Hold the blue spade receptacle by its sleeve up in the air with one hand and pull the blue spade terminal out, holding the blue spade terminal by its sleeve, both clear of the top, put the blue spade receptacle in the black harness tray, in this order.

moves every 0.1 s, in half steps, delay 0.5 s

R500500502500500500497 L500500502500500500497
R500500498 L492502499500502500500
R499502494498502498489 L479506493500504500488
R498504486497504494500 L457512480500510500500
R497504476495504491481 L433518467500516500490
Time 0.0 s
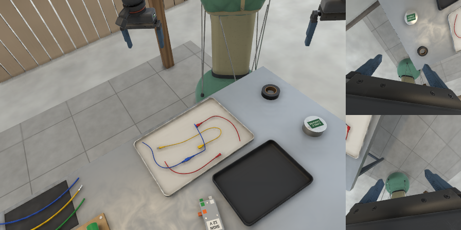C551 R456623430500600500402500519110e369587518 L594615393500600500402500519110e705579449

R495504466495506491500 L413524460500518500500
R493506465495508491491 L407528457498520500489e417502439
R495504464492508489500 L407526455498522500500e413504442
R495504466492506489491 L407524457498522500490e409508444
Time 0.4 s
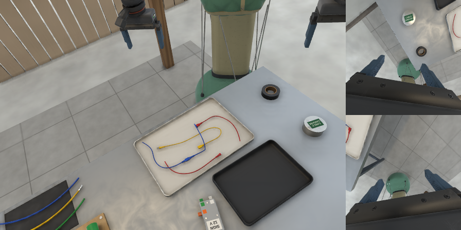C551 R456623429501600499402501520103e369587518 L591616392500600500402500521097e703579448

R497506464492506489500 L405526455498520500500e408508449
R497506464492506489491 L407526455498520500489e406508453
R497504464492508489500 L407526455500522500500e403514455
R497504464494508489491 L409526455500520500490e404512461
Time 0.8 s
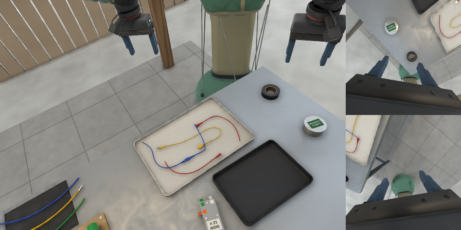C551 R455624421508600496403509524082e369589517 L572621382500600500406500535076e688580436

R497504464494506489500 L407526455498520502500e396512462
R497506464492506489491 L409526455498520502490e398516468
R497504466493508491500 L409524455498522500500e395516473
R497504466493508491492 L409524456498522500491e389514475
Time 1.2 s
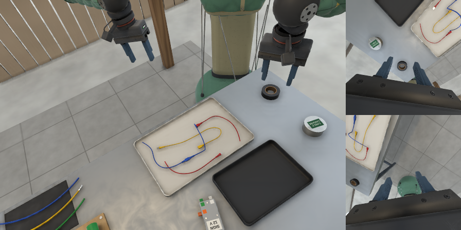C551 R454626413516598490406518528064e369591517 L552626372501600500413500549055e668581425

R497504464492506489500 L407526455498520502500e390518481
R497504464492506489491 L407526455498520502500e387518486
R497506464494508489500 L409528455498522500500e381518491
R497502464492508489497 L409524455496522501500e376512496
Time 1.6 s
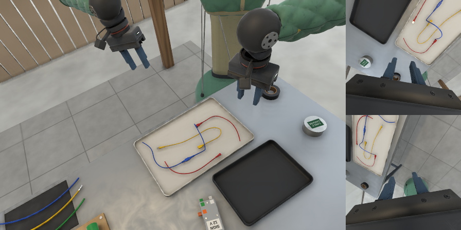C551 R453627405524596485409527532046e370593516 L531632362500600501422499562035e647583417

R497504464493508491500 L413524456496520501500
R497504464493506491500 L413522456498520500500
R497504464492506489500 L430520464498516500500
R497506466494508489500e505508491 L454522476498510502500
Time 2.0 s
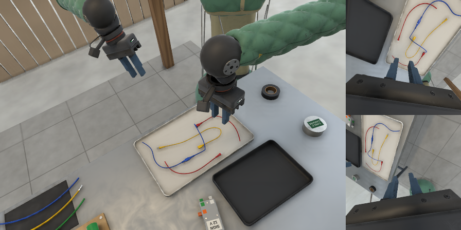C551 R452628396531593478414537536029e370596514 L508638350500600501434499576026e617587412

R499504466494508489500 L478524487498506502500
R501502465493506491500 L493526495
R498504472495506493500 L502528500
R499500482495504495500 L502518502
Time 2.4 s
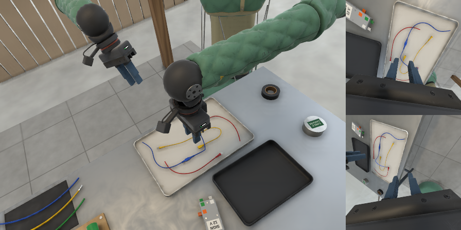C551 R450629387537589472420546538026e371599513 L489644341501600501446500584026e592590414

R501502494 L502510502
hold
R502500502
hold
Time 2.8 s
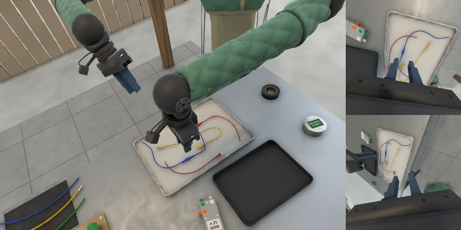C551 R450630380542585467425552540026e372600511 L486649339500600501448499585026e587592414

hold
hold
L503498504
R505498503
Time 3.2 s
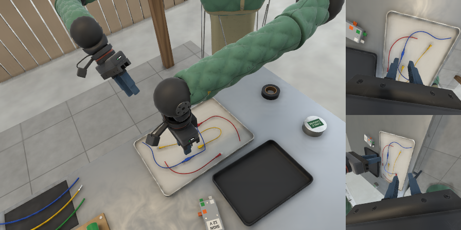C551 R449630379543584465426554540026e372601511 L485651339500600500448500585026e587594414

L505498503
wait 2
L502502502
L500512502500502500500
L500524500500504500497
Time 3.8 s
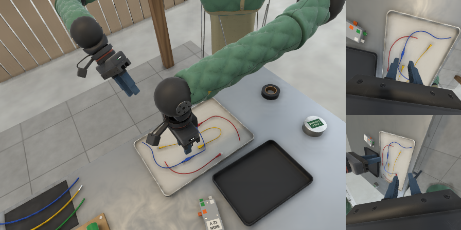C551 R449630379543584465426554540026e372601511 L486651339500600500448500585026e588594414

L498542498500506500500
L497556496500506500500
L498552498498504500500
L500540498498504500500e478520503
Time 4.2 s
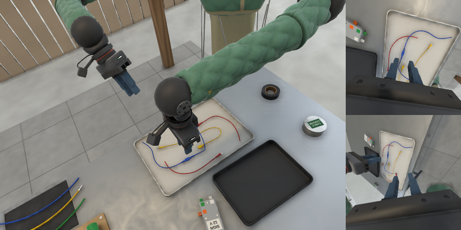C551 R450630379543584465426554540026e372601511 L486652339500600500449500586026e588594414

L500530500e480516505
L500526502e487516506
L502518502
L504512501
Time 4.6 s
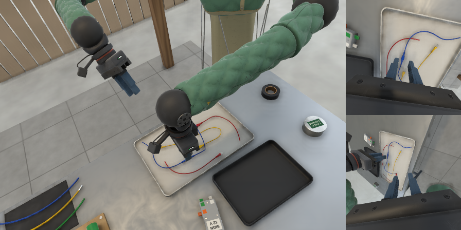C551 R449630379543584465426554540026e372601511 L485661339500600501452500588026e586599415

hold
L502500502
L503500504
hold
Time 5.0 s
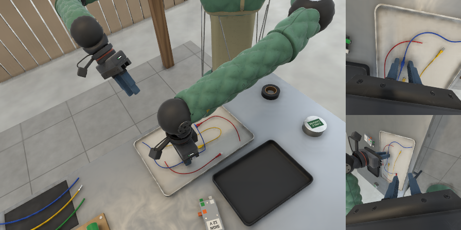C551 R450630379543584465426554540026e372601511 L485668338500600500453500588023e585602415

L502500502500500500492
hold
hold
hold
L504498501500500500485
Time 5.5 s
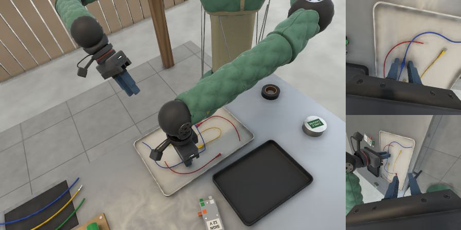C551 R449630379543584465426554540026e372601511 L485669338500600500453500588023e585603415

hold
hold
hold
hold
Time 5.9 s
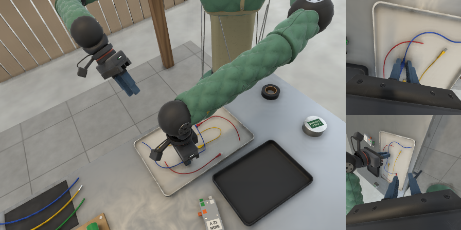C551 R449630379543584465426554540026e372601511 L484669338500600500453500588015e584603415

hold
L502490502
L502478502
L502460502500500502500
R504498499 L503446504503498504500
R511496494499502496500 L503436504509496507500
R524492484497506492500 L502432502516492510500
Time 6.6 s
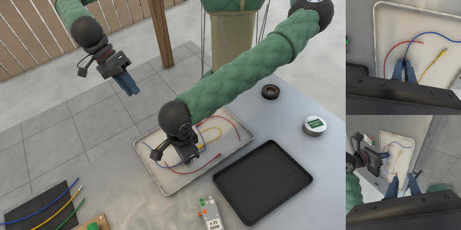C551 R450630379543584465426554540026e372601511 L485668338500600500453500588009e584602415

R542488468492510489500 L502438502522490515500e482486505
R558482453490514485500e519508465 L502446502525488517500
R571478443487516482500e526508454 L504446501527486518500
R574474441487518480497 L503448504527486520500
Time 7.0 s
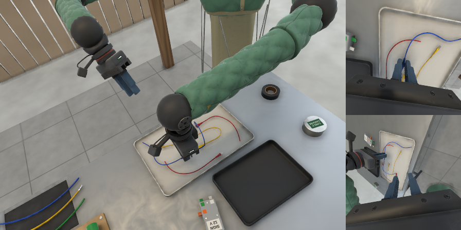C551 R450630379543584465426554540026e372601510 L485661338499600501452499588009e586599415

R577476443487518478500 L504450501527486520500
R575476443485516478500 L504448501527486518500
R567478446485516480500 L503452504525488517500
R560482453488514484500 L503456504523490517500
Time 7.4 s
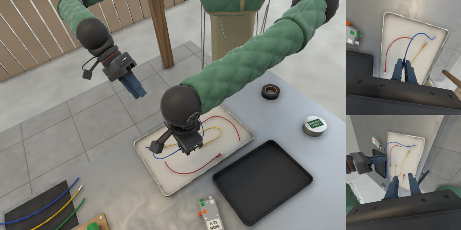C551 R458628372547578459434562542026e375603506 L485647338489598515447481583009e585595415

R547492463492510489500 L503466504518492514500
R531504473495506495500 L503480504511494508500
R523512480 L501490504
R520516483
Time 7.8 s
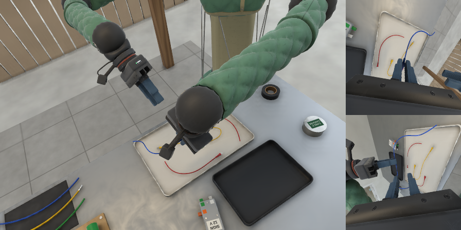C551 R473623359552566446450575543023e381605496 L485636338472590533443457571009e583595415

R516512488
R509508493 L505500503
hold
R504500501
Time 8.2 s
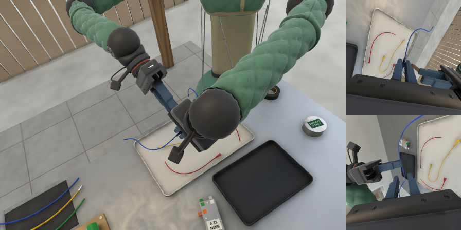C551 R483621350553558438460582542023e386608489 L485629338462582542444443560009e582595416

hold
hold
hold
hold
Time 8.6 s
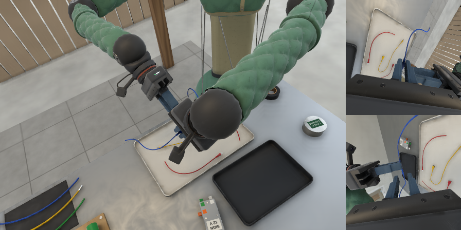C551 R486624347553557438461582542023e389609486 L485628338461582542444443560009e582595416

hold
hold
hold
R506504497e507502493
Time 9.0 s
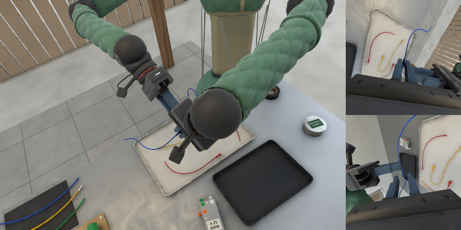C551 R486624347553557438461582542023e389609486 L485628338461582542444443560009e582595416

R511508490e512502486
R518514483e519508479 L505500503
R523520477e525514474
R521518479e523512477
R514512488500500500500e518510481
Re509506491
L503500506
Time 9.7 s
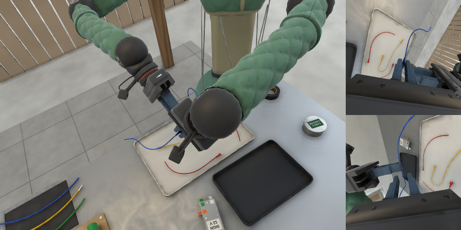C551 R487625345553557438461582542023e390609485 L485628338461582542444443560009e582595416

R502500502
R502500502500500500493
hold
hold
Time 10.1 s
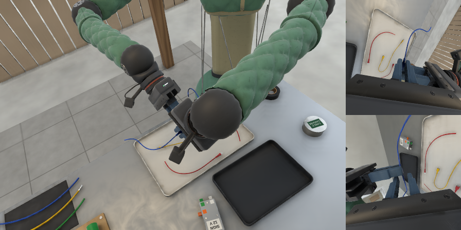C551 R491628341553557438461582542023e393611481 L485628338461582542444443560009e582595415

hold
R502500502500500500484
hold
hold
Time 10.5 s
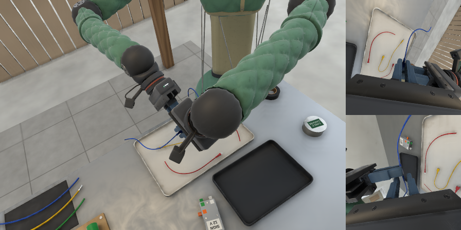C551 R491628341553557438461582542016e394611481 L485628338461582542444443560009e583596415

hold
hold
hold
R507498503
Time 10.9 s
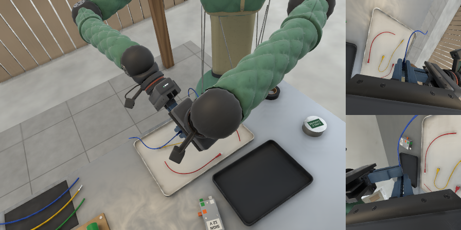C551 R491629341553557438461582542004e394611481 L485628338461582542444443560009e583596415

R509498507
R512498510
R516498514 L502500502
R520498515
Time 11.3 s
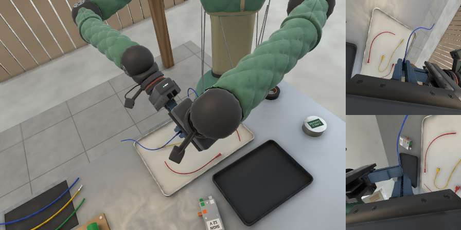C551 R491629341553557438461582542004e393611481 L485628338461582542444443560009e583596415

R523498519 L500500498
R527498522
R523498523
R519500520
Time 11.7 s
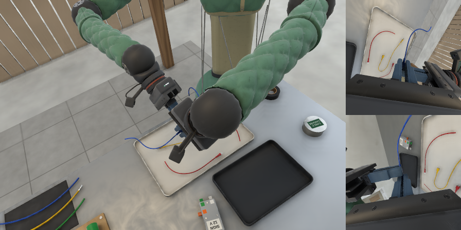C551 R491628342552557437461582542004e393611481 L485628339462582543444443560009e583596415

R521500517
R514500510
R507500505
hold
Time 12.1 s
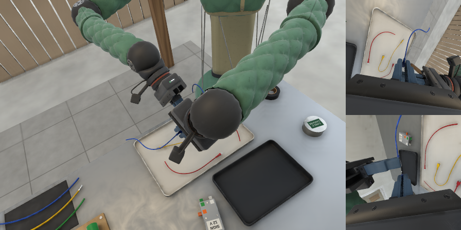C551 R495628345553557438461582542004e393610481 L485628338461582542444443560009e582596416

hold
R502498502
hold
R497502507 L508500499
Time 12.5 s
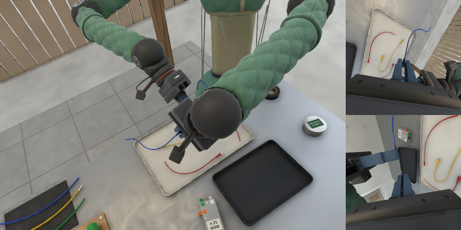C551 R497628348553557438461582542004e393611482 L485628338461582542444443560009e582596415

R488506516502500502500 L513500494
R482512519505502503500 L524500486500498498500
R480518515507502505500 L541500478497496496500
R483524510507502507500e500500500 L562504479493492493500e539494492
R487526506509502507500e502496498 L581510488490486485500e587498484
R490526503509502507500 L595512499487482480500e611502486
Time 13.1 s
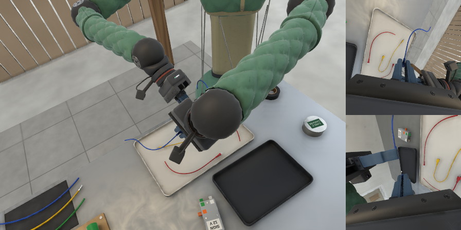C551 R497629348553557438461582542004e392611482 L485628338461582542444443560009e582596416

R492526501509502507500 L601514502485480478500e614502490
R494526499509504507500 L602516504484478476500e606496495
R495528495509504507500 L603516501484478476500e595492499
R499528492509502507500 L605514501484478476500e592490505
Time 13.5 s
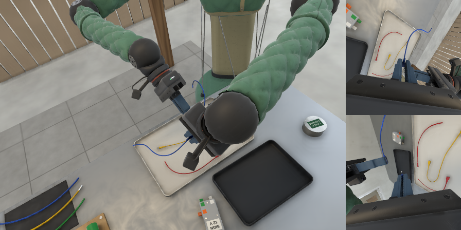C551 R493632351551562440459579546004e390610484 L493629333463584539440446559009e588595414

R501528492509502509500 L603516501484478476500e580484507
R501526490509502509500 L602518504484480476500
R502528488509502507500 L602520504484480476500
R502526488509502507500 L587524502487482478500
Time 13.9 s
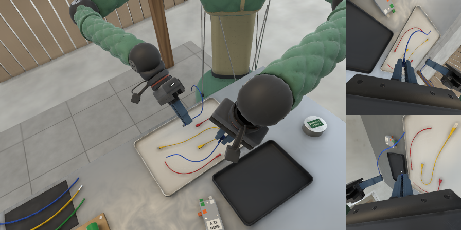C551 R490638351547568443456573552004e391609484 L514632333473593524424464554009e614594412

R505528489509504507500 L567534503490486483500
R504526485507504507500 L539544503494490489500e517514504
R502526486507502507500 L518552501e502520500
R502526488509502507500 L502554502e492524497
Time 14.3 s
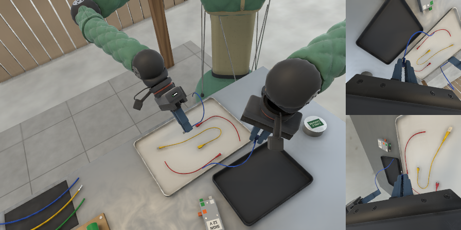C551 R490644349542574448453567558004e394609480 L536636333488599509411485544009e635591414

R503530490509502507500 L500560502e490534497
R502522488509502507500 L500548502e490528497
R503520490509502507500 L501542504e494522499
R503518493507502505500 L501534504
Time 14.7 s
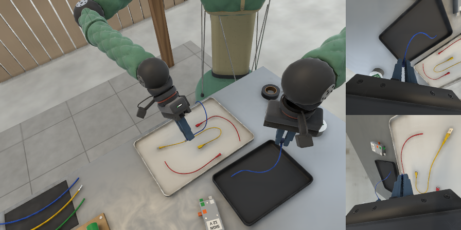C551 R491650345537579452451561563004e398608475 L551643333500600501406500534009e646591416

R501516494505502503500 L500526502
R501502496 L500506500
R502504502
hold
